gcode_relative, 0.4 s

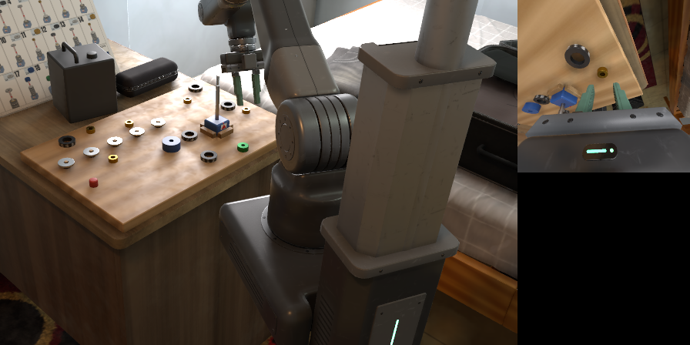R 616 -113 65, -43 1 -90, -2 -100 0, 35. Base. Camera -689 451 797, 75 -35 -55, -38 -92 6

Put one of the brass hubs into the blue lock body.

G91 G1 X6.3 Y2.2 Z-22.6
